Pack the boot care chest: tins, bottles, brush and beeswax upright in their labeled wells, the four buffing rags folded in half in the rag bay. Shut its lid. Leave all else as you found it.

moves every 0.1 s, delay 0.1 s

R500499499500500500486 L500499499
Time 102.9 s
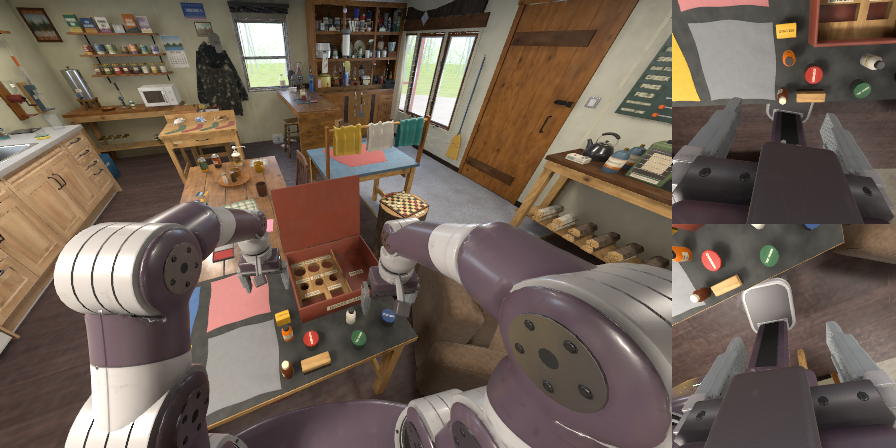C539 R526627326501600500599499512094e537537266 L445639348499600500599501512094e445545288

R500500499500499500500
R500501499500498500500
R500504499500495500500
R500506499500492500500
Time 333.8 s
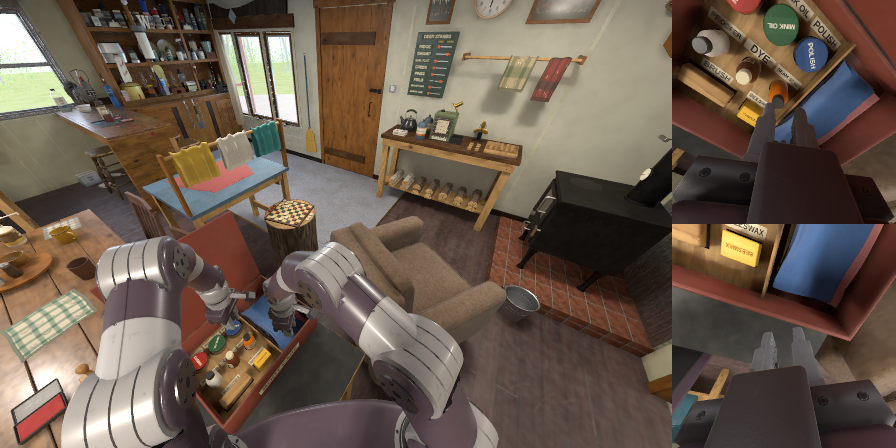C539 R459681338500600500503500600022e493572305 L410681339498600501504499600022e426565303

R506495494500488500500 L506495474499488499500
R505496495500491500500 L505496479499491499500
R504497497500494500500 L504497486499494500500
R502498498500496500500 L503498492500496500500
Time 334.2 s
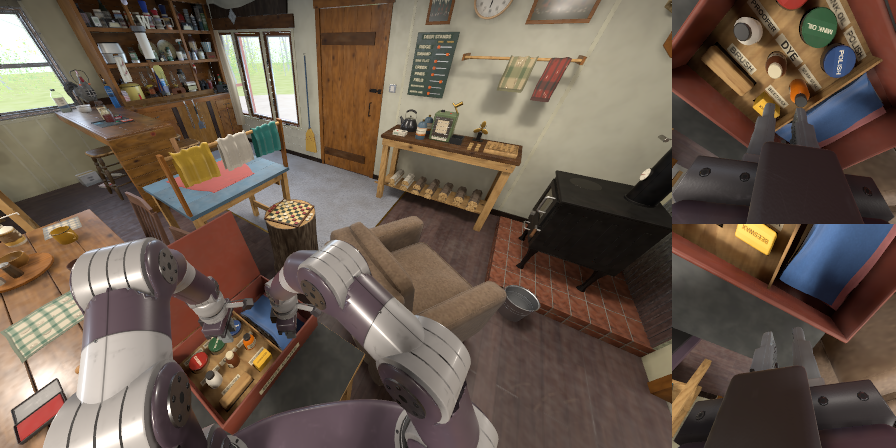C539 R461679336500600500490500599022e495570304 L412679331499600500489500599022e426561298

L503498496
hold
L501499499
R502499499
hold
B497504506
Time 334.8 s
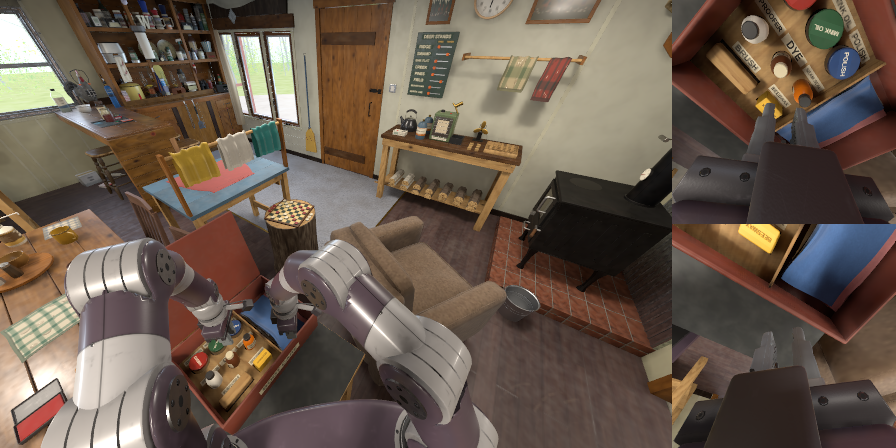C539 R461679336500600500488500599022e495569304 L412679330500600500488500599022e426561297

R501499499 B492510515
B485517526
B479524537
B472530548
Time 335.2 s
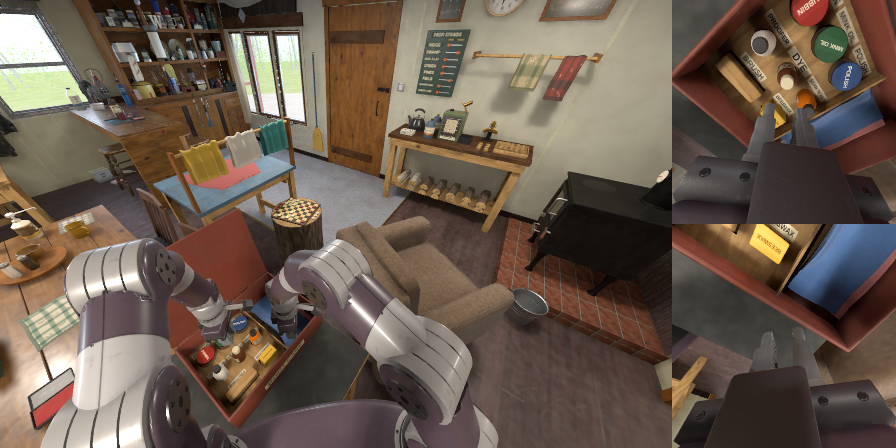C540 R461679335499600500488500599022e491569300 L412679329499600500488500599022e423561293

B467535556
B463540564
B460544571
B456546576
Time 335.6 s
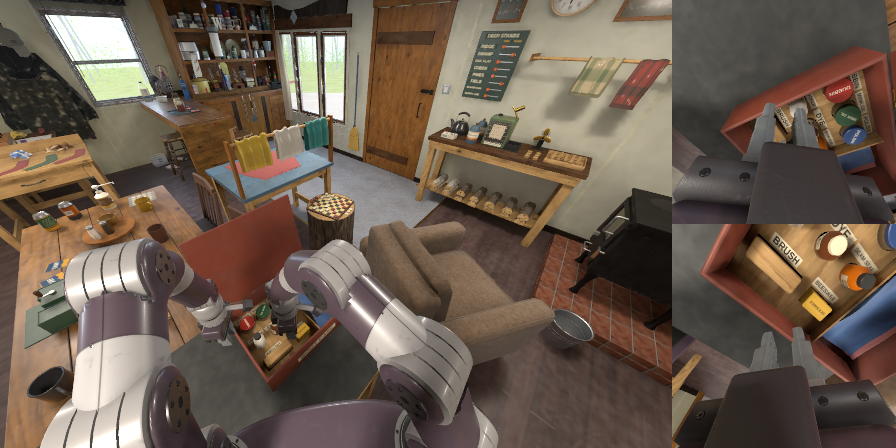C539 R461679335500600500488500599022e490569300 L412679329500600500488500599022e422561292

B454548579
L501499497500500500500 B453549580
L502498498 B452549581
B453549579
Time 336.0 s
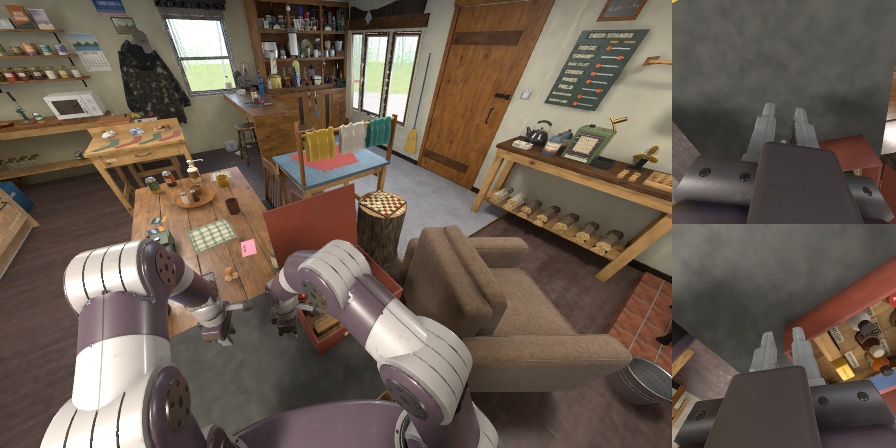C539 R461679335500600500488500599022e491569300 L412679329500600500488500599022e423561292

B455547576
B458544572
B462540566
L503499500 B467536558
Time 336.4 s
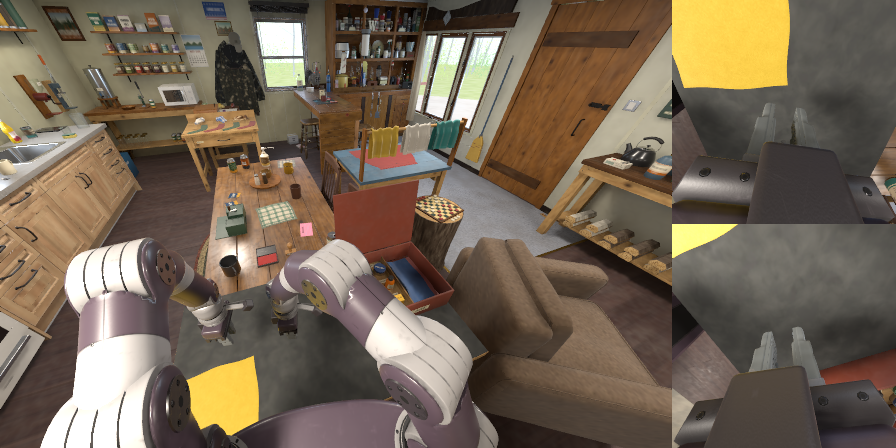C539 R462679336500600500488500599022e493569302 L413679330500600500488500599022e425561294

B472531550
B477525540
B483519530
B489512519
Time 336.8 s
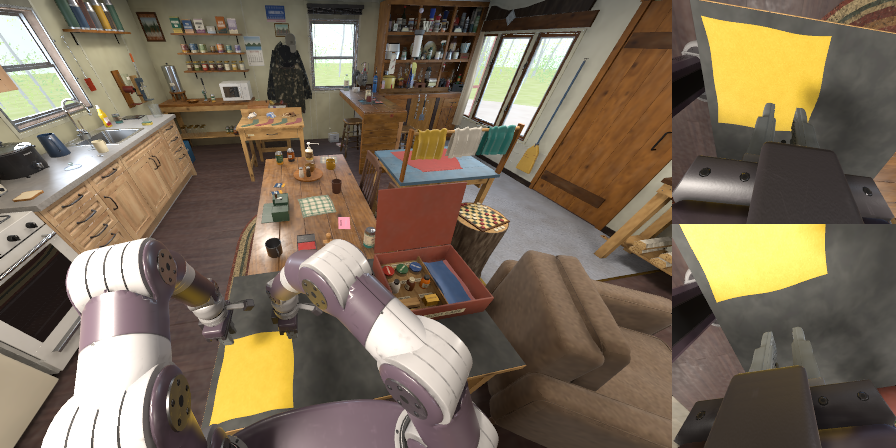C539 R462679336500600500488500599022e495569304 L413679330500600500488500599022e426561297

B496505508
hold
hold
hold
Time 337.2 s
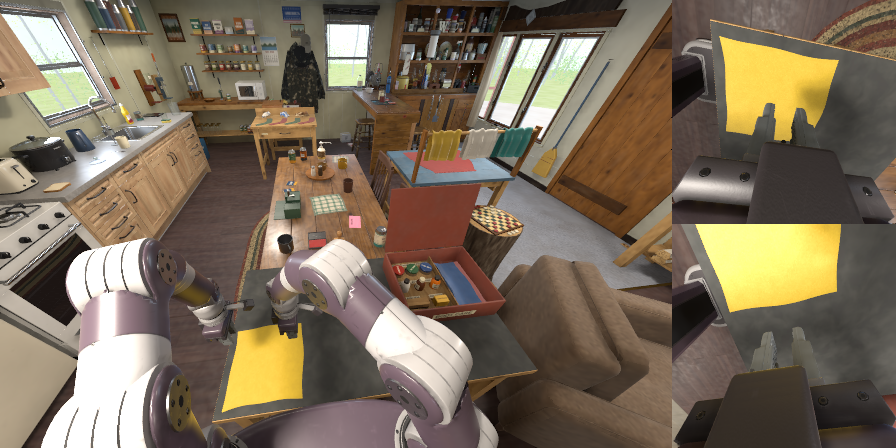C539 R462679336500600500488500599022e495569304 L413679330500600500488500599022e427561298

hold
hold
hold
hold
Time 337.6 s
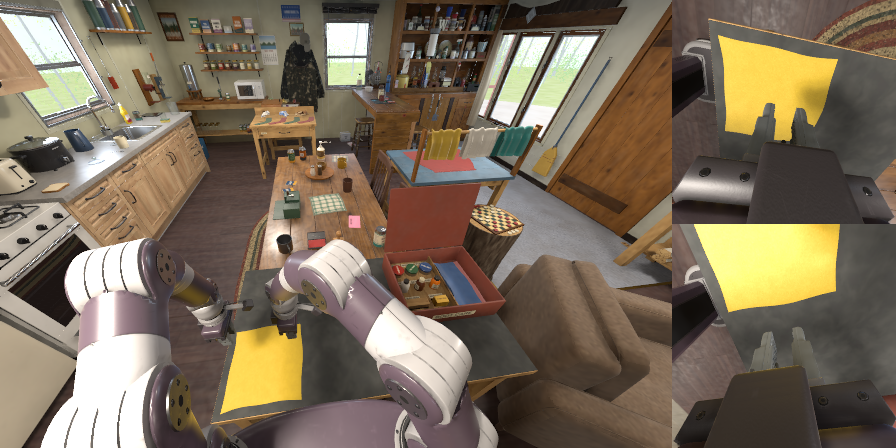C539 R461679336500600500488500599022e495569304 L412679330500600500488500599022e427561298

hold
R501502499500500500524 L501502499500500500524
R500505498 L500505498
R499510498 L499510497
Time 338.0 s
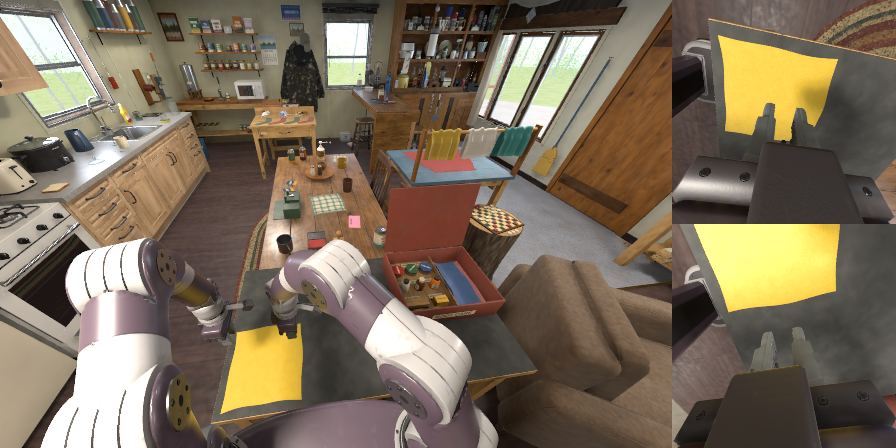C539 R461680335500600500488500599039e494570304 L412680329500600500488500599043e426562298

R499515498 L499516497
R499523498500499500500 L498523497500499500500
R499528497 L498527496
R498530497 L498529495
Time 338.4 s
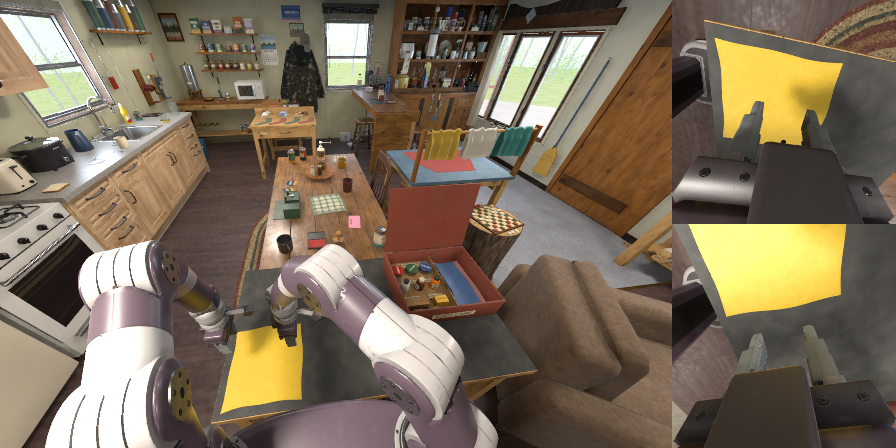C539 R460688335500600500487500599046e491577306 L411688329500600500487501599046e423569303

R498530496 L498529495501499501500
R498529496501499501500 L498530496
R498529497 L498529496
R498530497500499501500 L498529496500499500500
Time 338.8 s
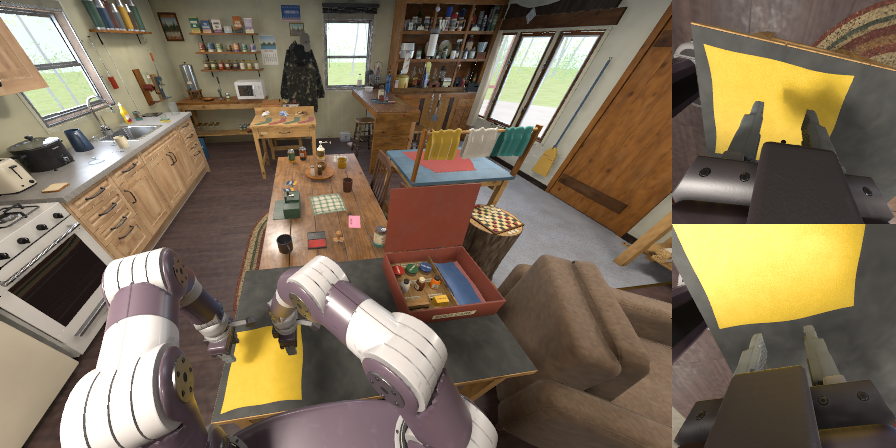C539 R459701334500600500486500599046e486587308 L410701327500600500486500599046e419579308

R499530497 L498530497
R500529498 L499530497
R501529499 L500529498
R501525499 L501524499
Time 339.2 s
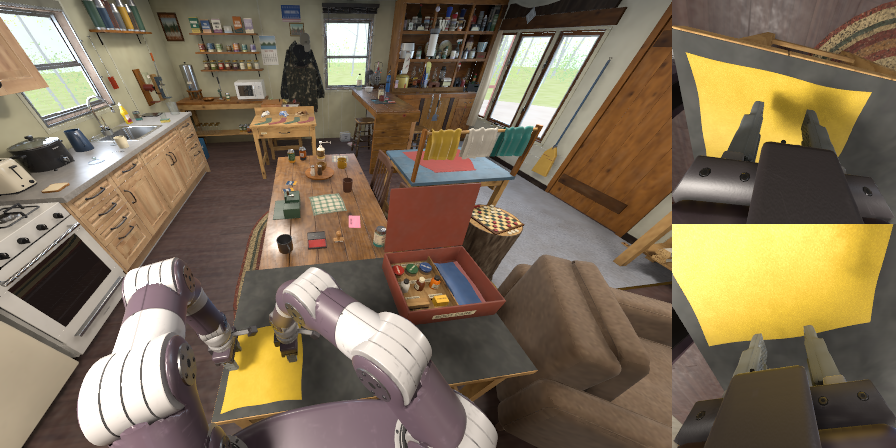C539 R458714333500600500485500599046e484598311 L409715326500600499485501599046e416591312

R501519499 L501519499
R501512499 L501512499
R501507500 L501507499
hold
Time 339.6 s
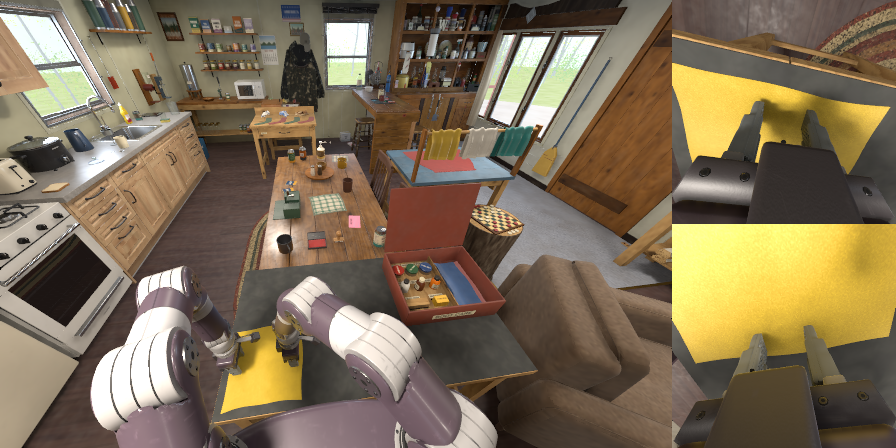C539 R458722333500600500485500599046e483603311 L409722326500600500485500599046e416597314

R501500499
hold
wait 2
R501500500 L501500500
R501502499 L501502500
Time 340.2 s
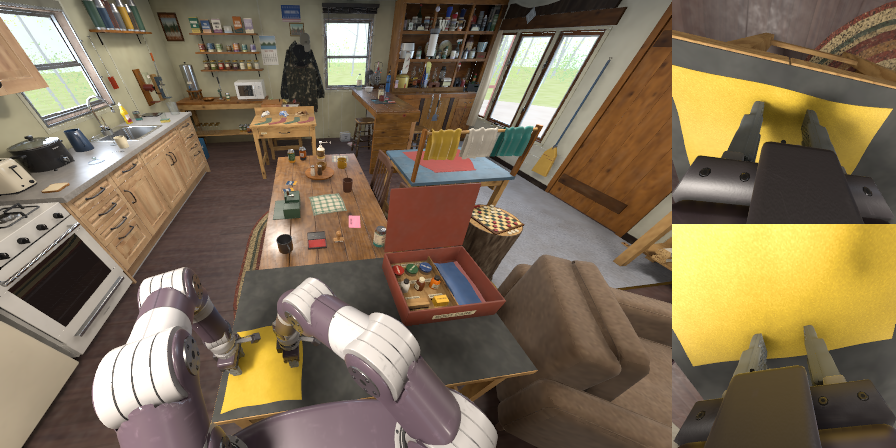C539 R458723333499600500485500599046e482604311 L409723326500600500485500599046e416597314

R501502499 L501502499
R500502499 L501502499
R500503499 L501502499
L501502499
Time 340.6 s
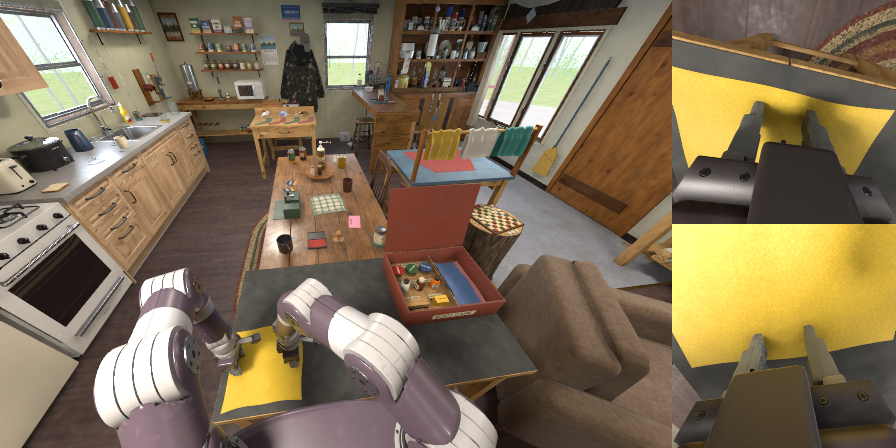C539 R458723333500600500486500599046e482604312 L409724326500600500485500599046e415598315

R501502499
hold
hold
R500502499500500500500
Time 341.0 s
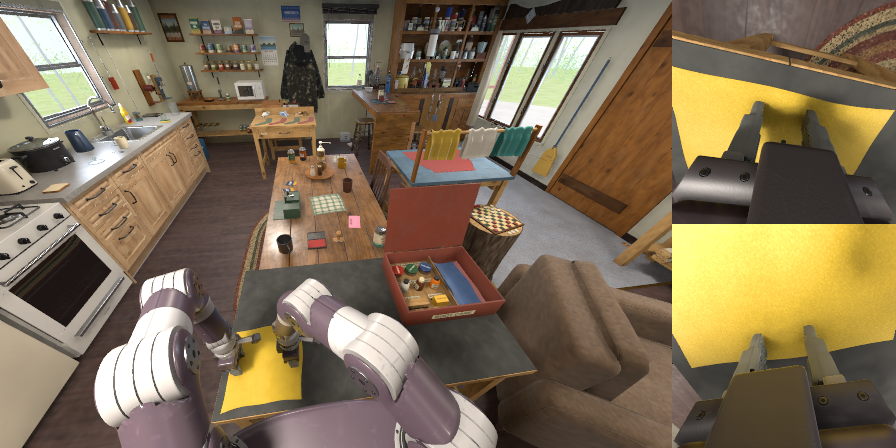C539 R458723334500600500485500599046e482604312 L409724326500600500485500599046e415598315

hold
hold
R501502499500500501490 L501502499500500500490
R501502499500500501490 L501502499500500500490
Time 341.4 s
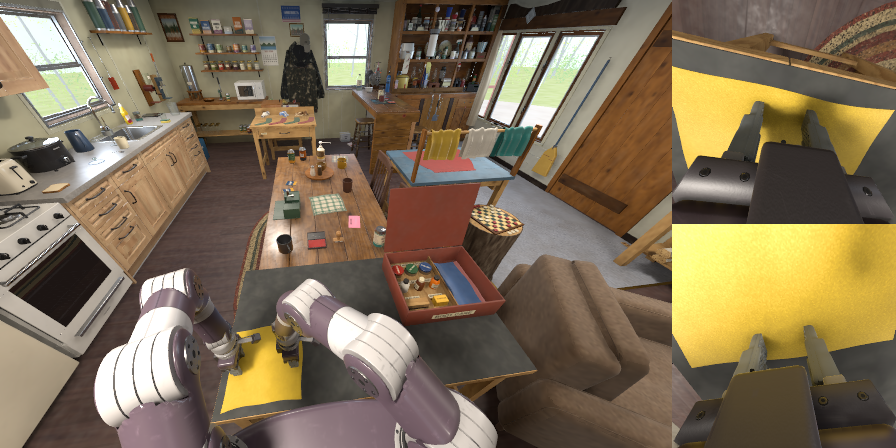C539 R458723334500600500485500599036e482604312 L409724326500600500485499599037e415598315

R501502499500500500490 L501501499500500500490
R501502499500500500490 L501501499500500500490
R501502499500500500490 L501502499500500500490
R501501499500500500490 L501502499500500500490
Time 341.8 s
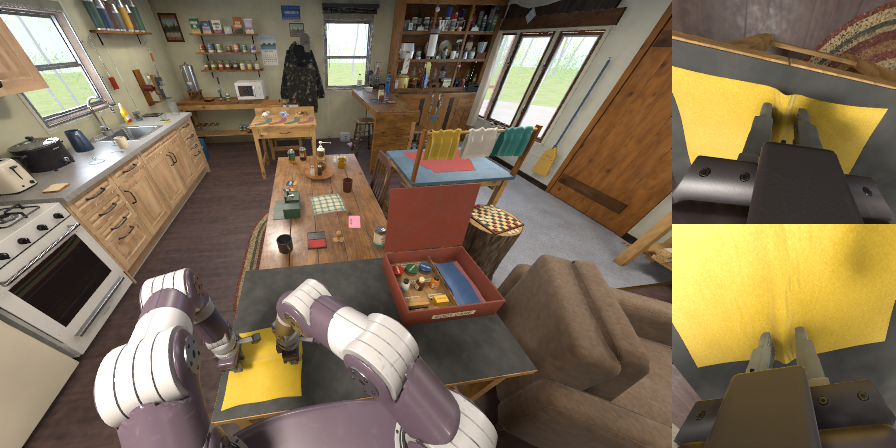C539 R458723334500600500485500599027e482604312 L409724326500600501485499599019e415598315

R501502499500500500490 L501501499500500500491
R501502499500500501491 L501501499500500500491
R501502499500500501491 L501502499500500500495
R501502499500500500495 L501502499500500500495
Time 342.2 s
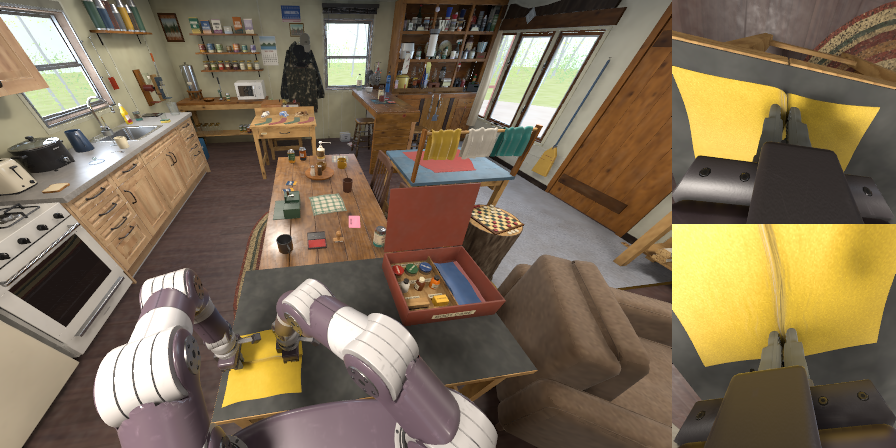C539 R458723334500600500485499599007e482604312 L409724326500600501485499599003e415598315

L501501499
hold
L501502499
hold
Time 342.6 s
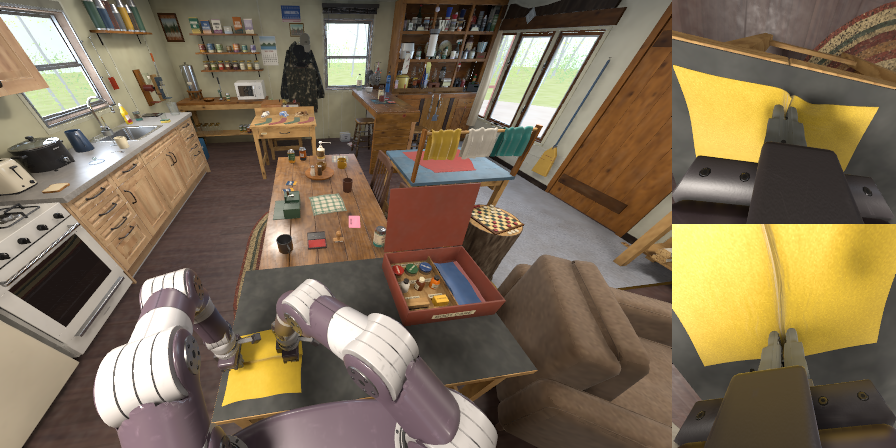C539 R458723334500600500485500599003e482604312 L409724326499600501485499599003e415598315

hold
L501501499
hold
L501502499
hold
hold
R501503499
L501501499
R501502499
L501502499
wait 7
R501503499 L501501499
hold
R501502499 L501502499
hold
hold
hold
hold
hold
hold
L501501499
hold
R501503499 L501502499
hold
R501502499
hold
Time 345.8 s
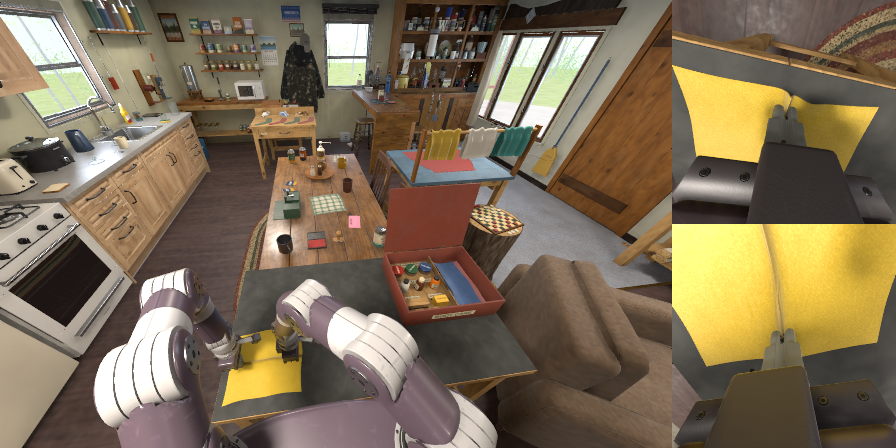C539 R458723334500600500485500599003e482604312 L409724326499600501485499599003e415598315

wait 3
L501501499
hold
L501502499
hold
hold
R501503499
hold
R501502499
hold
hold
R501499499 L501499499
R501496499 L501495499
R501489499 L501488499
R501481499 L502480499
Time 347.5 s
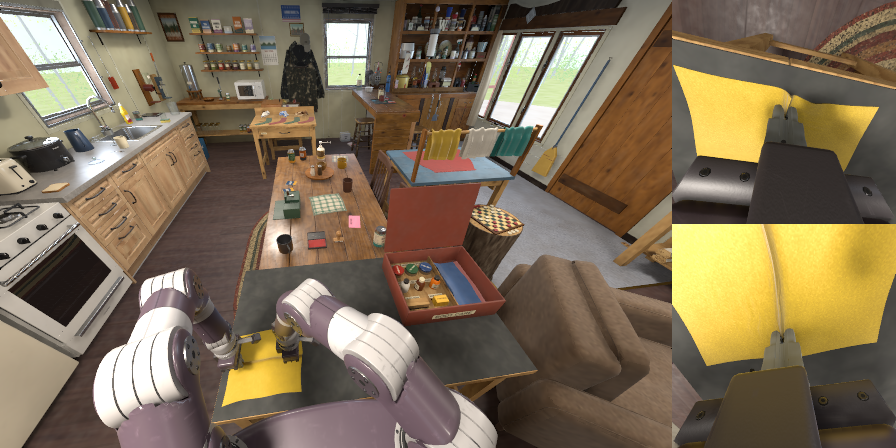C539 R458722333500600500485500599003e483602311 L409723326500600501485499599003e416596314

R501474499 L502473498499500500500
R501469499499500500500 L502468499
R501467499 L501466500
R500466499 L501466500500500499500
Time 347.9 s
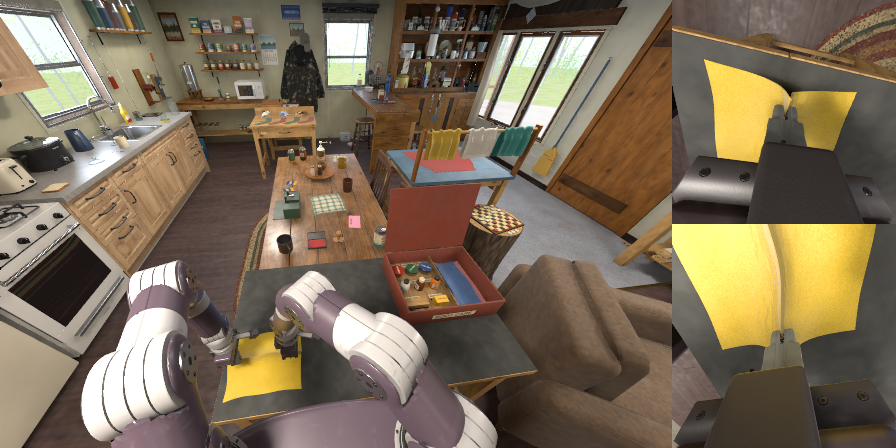C539 R458711333500600500485500599003e485592309 L409711326500600500485500599003e418584310

R500467499 L501466499
R500467500 L501467499
R502467501 L503467501
R503468502 L504468504499501500500
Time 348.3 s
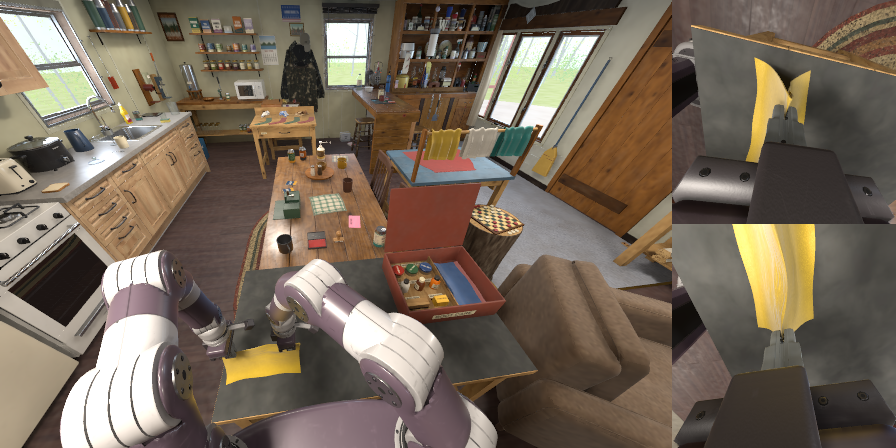C539 R458697333500600500485500599003e488581307 L409697326500600500485500599003e421572304

R505472503500503500500 L505471509499504500500
R507477503499506500500 L506476513500506500500
R508482502499509500500 L507481516500509500500
R508484501500511500500 L507484519500511499500
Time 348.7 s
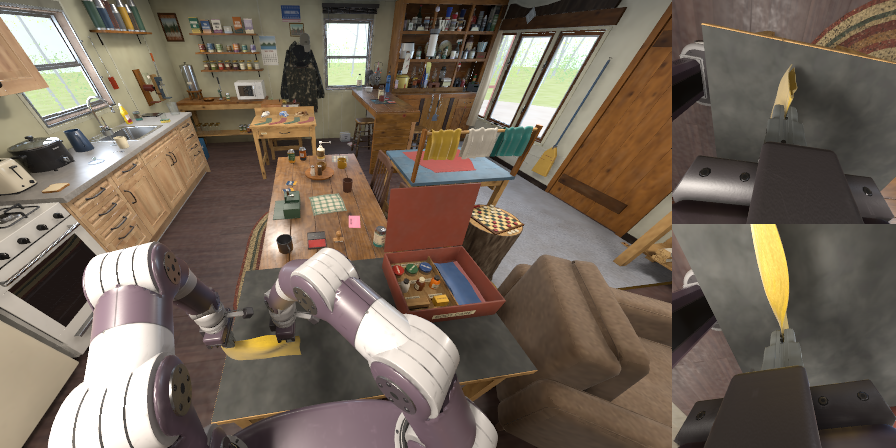C539 R459686335500600499491501600003e492574305 L411686331500600500492500600003e425566302

R508486501500512500500 L508485521500511499500
R509487502500512500500 L510486522500511500500
R509487503500512500500 L511487522500512500500
R509486504500511500500 L512487523500512500500
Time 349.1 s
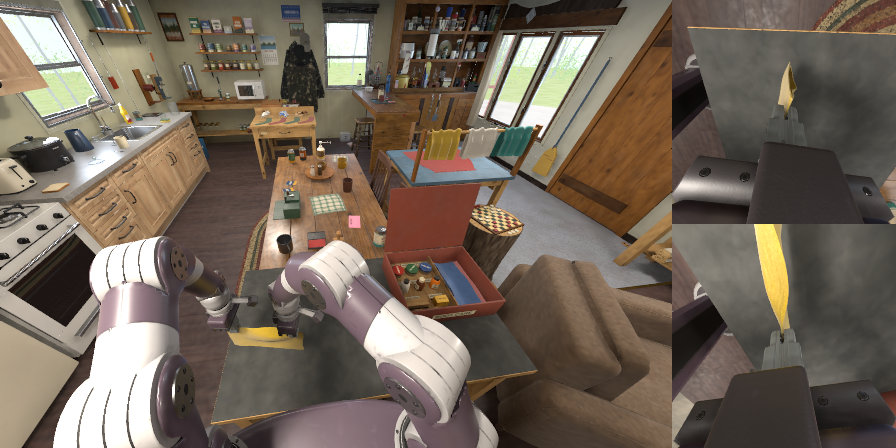C539 R463680336499600500509500600003e496569304 L415680340500600499508501600003e428565303

R508487504500511500500 L512487523500512500500
R508487503500511500500 L512487522500511500500
R508487503500512500500 L512487522501511500500
R507487504500512500500 L513487522501512500500
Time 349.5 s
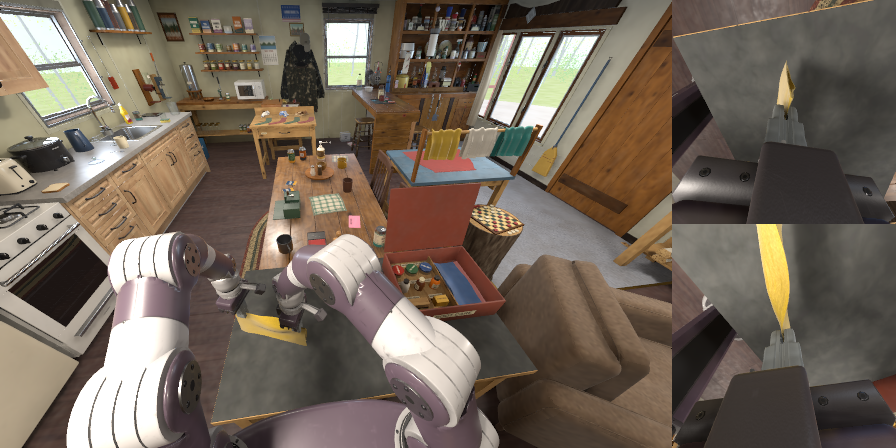C539 R466675337499600500525501597003e499565303 L419675350500600499525501597003e432565306

R506487504500512500500 L513487522500512499500
R506487504500512500500 L514486523500512499500
R506487505500511499500 L514486522500511500500
R506487505500511499500 L514487521500511500500
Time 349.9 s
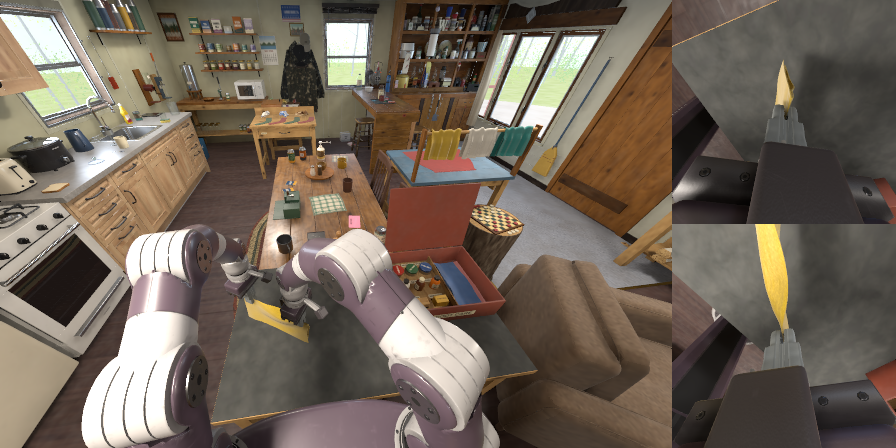C539 R468670339499600500542501591003e502563303 L424669360500600499542501591003e435566309

R504488504500510500500 L512489518501510500500
R503491502500508500500 L510491514501508500500
R503495501500505500500 L507494508500505500500
R502497500500503500500 L504496504500503500500
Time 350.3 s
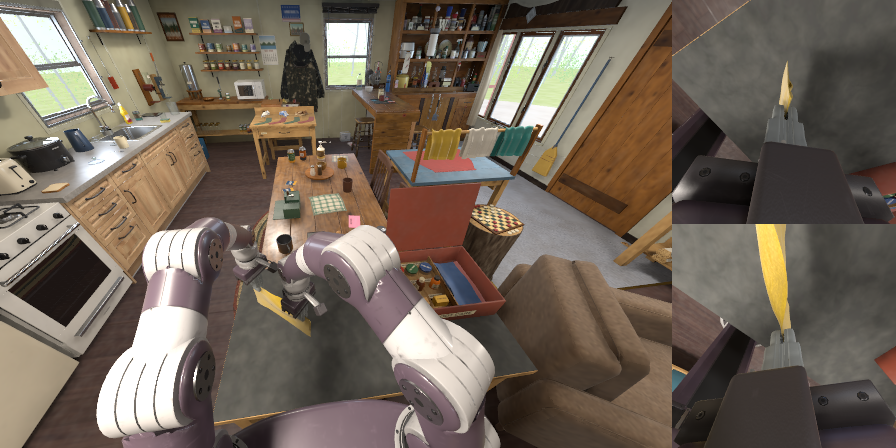C539 R470665341499600500553500585003e504561302 L429665367500600499553501585003e437567311

R501498500
L501499500
hold
hold
